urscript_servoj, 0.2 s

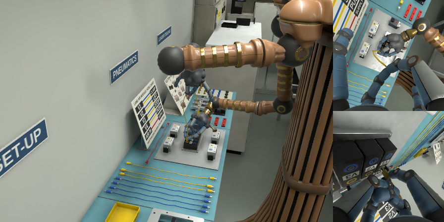R joints -8 -15 22 98 62 -72 -86, 527 -171 95, 44 70 -56, 29 48 83, 0, tips 0 21 144, 13 0 179, 0 -22 111, -14 -1 180. L joints 23 85 -102 117 -103 59 -12, 508 -142 403, 0 -38 -92, -33 -87 36, 0, tips 0 7 164, 115 0 177, 0 -7 163, -116 0 177. Torso joints 654. Base. Camera 252 1447 1071, 22 -87 -44, -97 -26 2
servoj([-0.1351, -0.2584, 0.3814, 1.7042, 1.0781, -1.2484, -1.4979]) # right
rq_move(255) # right
set_thumb([0.000, 0.021, 0.144]) # right
set_index([0.013, 0.000, 0.179]) # right
set_middle([0.000, -0.022, 0.111]) # right
set_ring([-0.014, -0.001, 0.180]) # right
servoj([0.3947, 1.4867, -1.7876, 2.0503, -1.7990, 1.0306, -0.2107]) # left
rq_move(255) # left
set_thumb([0.000, 0.007, 0.164]) # left
set_index([0.115, 0.000, 0.177]) # left
set_middle([0.000, -0.007, 0.163]) # left
set_ring([-0.116, 0.000, 0.177]) # left
set_torso([0.654])
set_base([0.000, 0.000, 0.0000])

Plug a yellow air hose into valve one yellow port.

servoj([-0.1349, -0.2552, 0.3812, 1.6881, 1.0796, -1.2420, -1.5103]) # right
set_thumb([0.000, 0.035, 0.123]) # right
set_index([-0.004, 0.000, 0.169]) # right
set_middle([0.000, -0.025, 0.114]) # right
set_ring([0.004, 0.000, 0.169]) # right
servoj([0.3938, 1.4797, -1.7961, 2.0474, -1.8094, 1.0260, -0.2103]) # left
set_thumb([0.000, -0.013, 0.143]) # left
set_index([0.116, 0.000, 0.177]) # left
set_middle([0.000, 0.023, 0.131]) # left
